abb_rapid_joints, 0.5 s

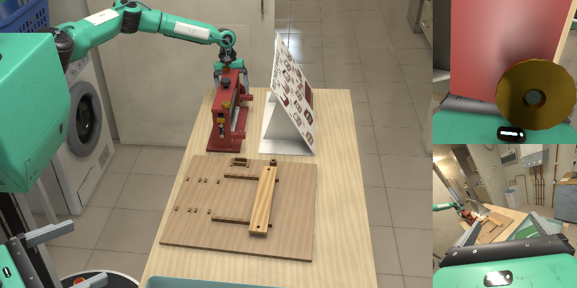R joints -6 46 51 125 -68 74 -21, 430 -424 446, 69 71 -16, 70 -70 -11, 110. L joints 60 78 -81 64 -70 66 -114, 517 706 73, 13 -23 -96, -99 2 -14, 99. Torso joints 715. Base. Camera 736 -847 984, -15 79 -60, 99 14 -7
T_ROB_R: MoveAbsJ [-6.0,46.2,50.9,125.5,-68.0,74.3,-21.0], vmax, fine, tool0;
T_ROB_R: g_MoveTo 110.0;
T_ROB_L: MoveAbsJ [59.9,78.3,-80.8,63.7,-70.0,66.0,-114.0], vmax, fine, tool0;
T_ROB_L: g_MoveTo 99.4;
Set_torso [715.5];
Set_base [0.0,0.0,0.0];

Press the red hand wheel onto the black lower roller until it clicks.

T_ROB_R: MoveAbsJ [-6.1,46.1,51.1,125.2,-67.8,74.5,-21.3], vmax, fine, tool0;
T_ROB_L: MoveAbsJ [59.8,78.8,-80.7,66.1,-70.1,65.6,-112.3], vmax, fine, tool0;
T_ROB_L: g_MoveTo 88.0;
Set_base [0.0,-0.1,0.0];
